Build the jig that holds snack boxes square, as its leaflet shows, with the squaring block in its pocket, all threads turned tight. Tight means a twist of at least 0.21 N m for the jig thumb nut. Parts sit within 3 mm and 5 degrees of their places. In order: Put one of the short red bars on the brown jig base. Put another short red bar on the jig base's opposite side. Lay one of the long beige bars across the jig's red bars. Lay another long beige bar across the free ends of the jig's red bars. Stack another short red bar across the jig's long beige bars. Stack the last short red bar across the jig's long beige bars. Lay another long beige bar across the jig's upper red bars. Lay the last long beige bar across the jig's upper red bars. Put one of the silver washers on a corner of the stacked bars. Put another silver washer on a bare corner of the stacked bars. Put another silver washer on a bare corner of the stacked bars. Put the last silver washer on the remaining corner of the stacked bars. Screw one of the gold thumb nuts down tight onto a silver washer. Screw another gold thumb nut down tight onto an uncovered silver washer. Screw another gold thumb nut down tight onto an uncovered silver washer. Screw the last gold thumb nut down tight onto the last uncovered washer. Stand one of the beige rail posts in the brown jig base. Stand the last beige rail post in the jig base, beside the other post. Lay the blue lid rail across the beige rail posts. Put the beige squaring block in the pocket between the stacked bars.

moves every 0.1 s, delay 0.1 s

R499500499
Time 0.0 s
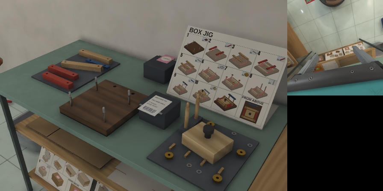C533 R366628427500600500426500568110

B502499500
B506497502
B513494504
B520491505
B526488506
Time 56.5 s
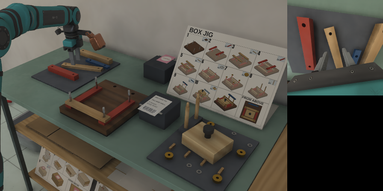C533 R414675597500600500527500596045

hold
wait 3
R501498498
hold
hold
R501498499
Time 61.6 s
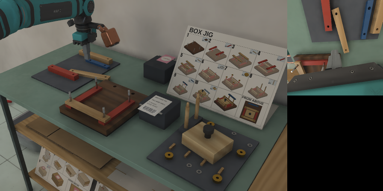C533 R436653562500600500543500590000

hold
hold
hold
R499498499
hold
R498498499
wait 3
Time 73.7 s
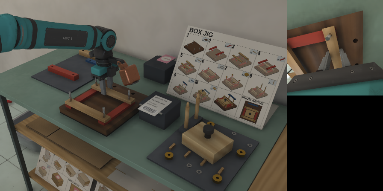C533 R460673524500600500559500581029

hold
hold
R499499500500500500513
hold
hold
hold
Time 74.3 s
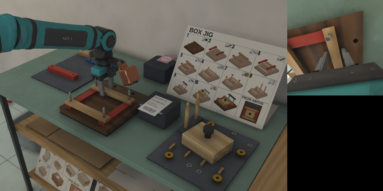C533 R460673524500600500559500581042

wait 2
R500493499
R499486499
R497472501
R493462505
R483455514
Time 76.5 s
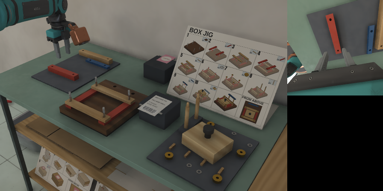C533 R404657575501600500558500582045

R481539516
R490535509
R496525503501500501500
R498516500
R499508499
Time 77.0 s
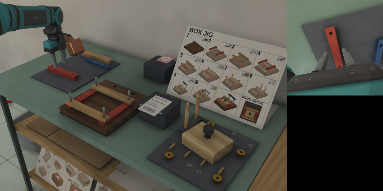C533 R399671580500600500557500582045

hold
hold
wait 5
R501500499
R501502499
R501504499
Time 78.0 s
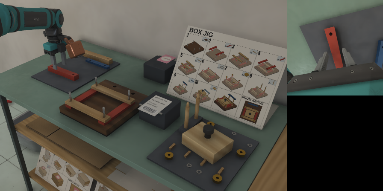C533 R399673580500600500557500582045

R501505499
R500505499
R500505499
R500505499
R500506499
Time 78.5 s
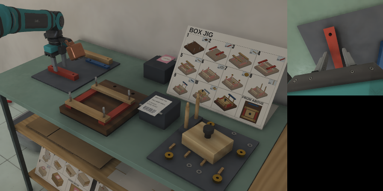C533 R399676580500600500557500582045

R500506498
R500505498
R501504499
R501503499
hold
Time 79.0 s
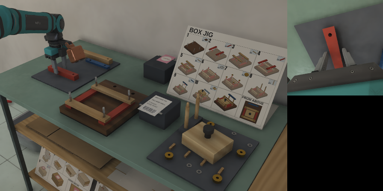C533 R399678580500600500557500582045

hold
hold
R500499499500500500460
R500499499500500500460
R500499499500500500463
hold
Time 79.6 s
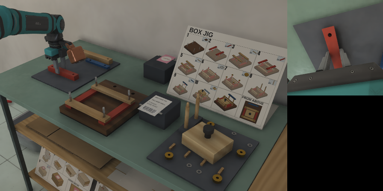C533 R399679580500600500557500582029

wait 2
R500493499
R500485499500499500500
R502471495500497500500
R505460490500494500500
R511453480500487500500
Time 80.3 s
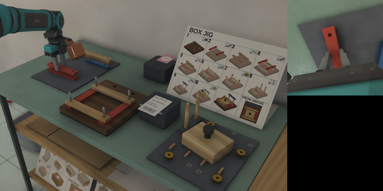C533 R399671579500600500554500584029

R517453469500480500500
R522460459500474500500
R526470454500470500500
R527480451500468500500
R528486450500467500500
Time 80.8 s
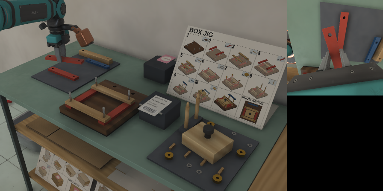C533 R409656563500600500519500598029

R528492448500467499500
R528495448500466499500
R528497449500466499500
R528498449500466500500
R528499449500466500500
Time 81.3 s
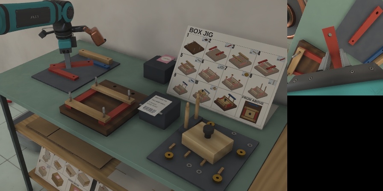C533 R421654541500600500468500595029

R527500449500466499500
R526502451500468499500
R524503455500470499500
R520504462500475500500
R516504470500480500500
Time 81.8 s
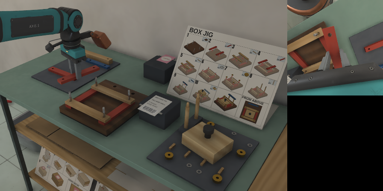C533 R432655521500600501428499570029

R511505479499487499500
R507505487499492499500
hold
R500501497500498500500
hold
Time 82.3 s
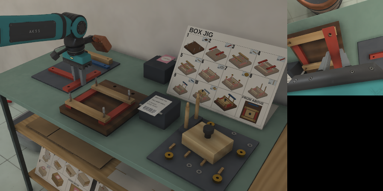C533 R436657516500600500420500560029

hold
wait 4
R500500499
R500502500
R500504500
R500505500
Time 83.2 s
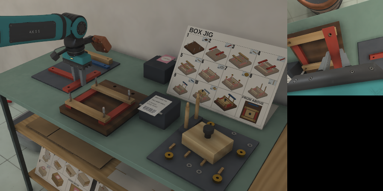C533 R436658515500600500420500560029

R500505499
R500505499
R500505499
R499505499
R499505499
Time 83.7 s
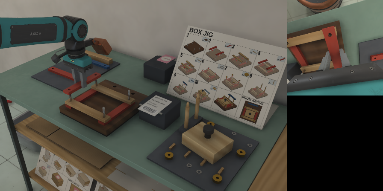C533 R436660516500600500420500560029

R499505499
R500506499
R500506499
R499506499
R499505500
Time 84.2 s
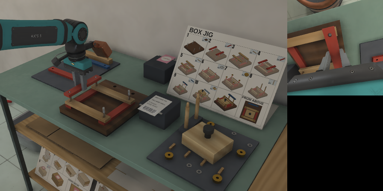C533 R436664515500600500420500560029

R499505500
R500505500
R500505499
R500505499
R499505499
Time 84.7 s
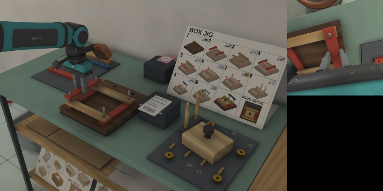C533 R436666516500600500420500560029

R499506499
R499506499
R500505499
R500504500
R500503500
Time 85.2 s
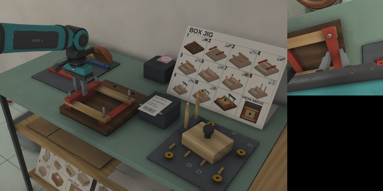C533 R436669515500600500420500560029

hold
R499500499
hold
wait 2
R500499499500500500513
hold
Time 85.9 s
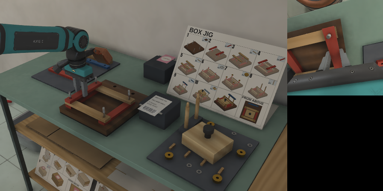C533 R436670516500600500420500560029

hold
hold
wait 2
R499494500
R499486500
R498474502500502500500
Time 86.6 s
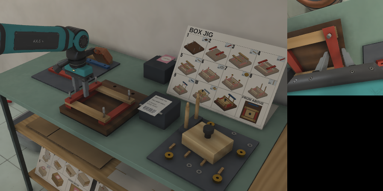C533 R436669516500600500420500560042

R496464506500505500500
R488465518500513500500
R481471532500522500500
R476481542500529500500
R474488546500531500500
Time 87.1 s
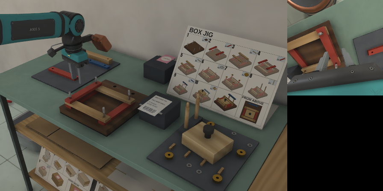C533 R431657523500600500432500573042

R473493547501532500500
R472495547501532500503
R472497547501533500500
R472498547500533501500
R473500547500533501500
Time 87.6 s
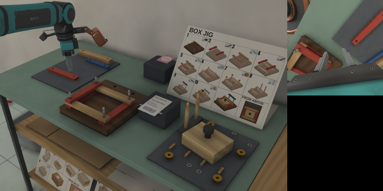C533 R418654546501600500479500598045

R473502547500532501500
R473505547501532500500
R473508546501532500500
R474514545500531500500
R475520544500530501500
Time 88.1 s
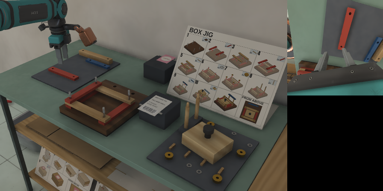C533 R407657566501600500528500596045

R478528539500527501500
R482533532501522500500
R487534521501515500500
R492531512501509500500
R496524505
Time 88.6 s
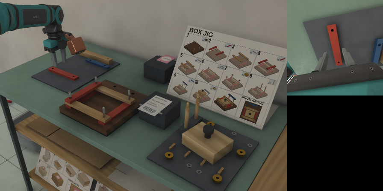C533 R399670579501600500555500584045

R499515501
R500508499
hold
R500500499
hold
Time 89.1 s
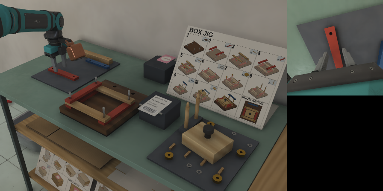C533 R399676580500600500557500582045

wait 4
R500500499
R500502499
R500504499
R501505499
R501505499
R501505499
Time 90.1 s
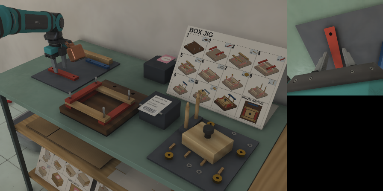C533 R399677580500600500557500582045

R500505499
R500505499
R500505499
R500505499
R500504499
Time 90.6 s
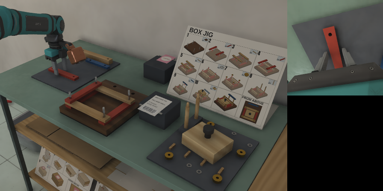C533 R399680580500600500557500582045

R500503499
hold
hold
R500499499500501500460
R500499499500501500460
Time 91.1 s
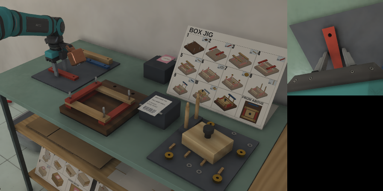C533 R399682580500600500557500582044

R500499499500500500467
hold
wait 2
R501493498
R501486498
R503472495500499500500
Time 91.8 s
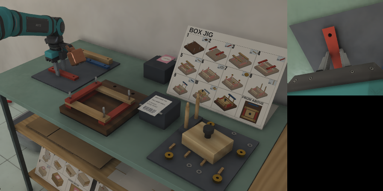C533 R399681580500600500557500582029

R507460491500496500500
R514453481500491500500
R522452471500486500500
R530458461500482500500
R534465456500480500500
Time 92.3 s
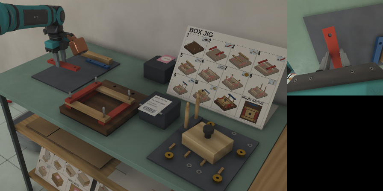C533 R404664573500600500547500588029

R537474452500478500500
R538480450500477500500
R539486449500476500500
R540489448500476499500
R540492448499476499500
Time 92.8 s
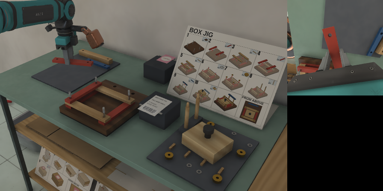C533 R420654553499600501514499599029

R540494447499476499500
R539497448499476499500
R539498448500475499500
R539499448500475499500
R540499448500475500500
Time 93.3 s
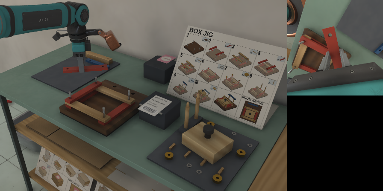C533 R438653531500600500477500597029

R540500448500476500500
R540500448500476499500
R539501447500476499500
R539502448499476499500
R537503451499477499500
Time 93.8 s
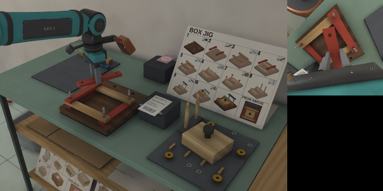C533 R456653508499600501443499582029

R535504455499478499500
R529504462500482499500
R523505469500486500500
R515506479500490500500
R509506487
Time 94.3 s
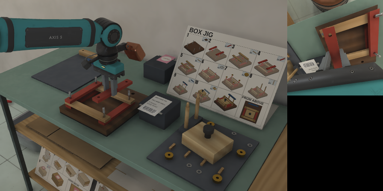C533 R468655492500600501423499564029

R504504493499497499500
R501501497
hold
hold
hold
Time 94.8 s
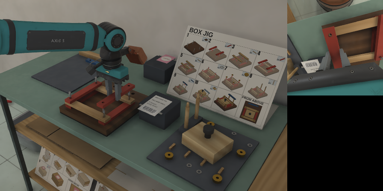C533 R471657489500600500420500560029

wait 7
R498500500
R498502500
R498503500
R499504500
R499505500
R499505500
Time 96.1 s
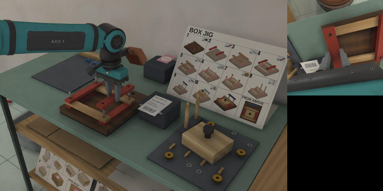C533 R471659489500600500420500560029

R499505500
R499505499
R499506499501500500500
R499506499
R499505499
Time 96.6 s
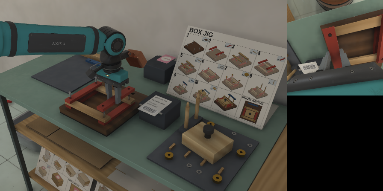C533 R471662489500600500420500560029

R499505500
R500505500
R500505500
R499505499
R499505499
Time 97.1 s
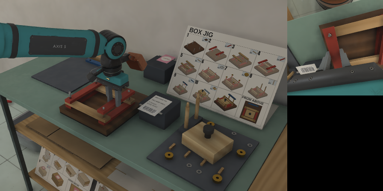C533 R471664489500600500420500560029

R499505499
R499506500
R499506500
R499505500
R499505499
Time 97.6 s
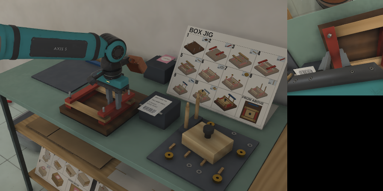C533 R471668489500600500420500560029

R499505499
R499504499
R499503500
hold
hold
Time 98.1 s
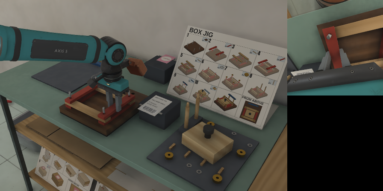C533 R471670489500600500420500560029

hold
R499499499500500500513
hold
hold
hold
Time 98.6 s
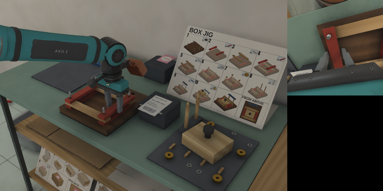C533 R471670489500600500420500560042

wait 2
R499493500
R499485500
R498472503500501500500
R496462510500503500500
R491463527500509500500
R486469545500514500500
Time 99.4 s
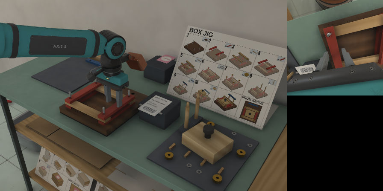C533 R470661491500600500421500561042

R482478557500519500500
R480485563500520500500
R479489564500521500500
R479492565500521500500
R479494565501521500500
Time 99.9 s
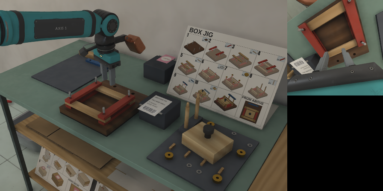C533 R462653516500600499441501581042

R479496565501521500500
R479496565501521500500
R479497565501522500503
R479498565501522501500
R479499565501521501500
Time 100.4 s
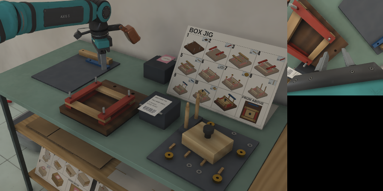C533 R453651545501600500471500596045

R479500565500521501500
R479500565500521500500
R479501565500521500500
R479502565501521500500
R479504565501521500500
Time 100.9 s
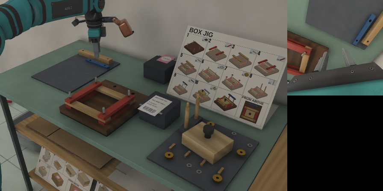C533 R444652574500600499503501600045

R479505564501521500500
R480507564501521500500
R480510564501521501500
R480514563500521501500
R481518561500520501500
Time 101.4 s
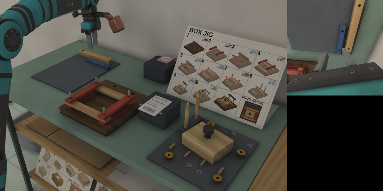C533 R435655602500600500535500594045

R483524555500518500500
R485528547501515500500
R489530535501511500500
R493529522501508500500
R497523511
